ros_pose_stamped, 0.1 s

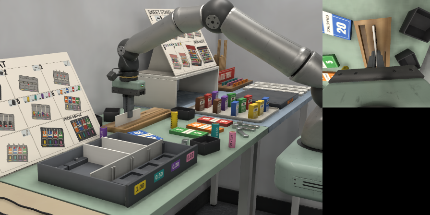R 696 46 47, 0 0 -100, 100 0 0, 3. Base. Camera -153 1290 415, 49 -84 -22, -86 -50 2
pose: {position: {x: 0.6957, y: 0.0465, z: 0.0471}, orientation: {x: -0.706, y: -0.708, z: 0.000, w: 0.001}}
gripper: {position: 0.0030}
base: {forward: 0.0000, left: 0.0000, turn_left: 0.000}

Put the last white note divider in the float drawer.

pose: {position: {x: 0.6959, y: 0.0464, z: 0.0643}, orientation: {x: -0.706, y: -0.708, z: 0.000, w: 0.000}}
gripper: {position: 0.0000}
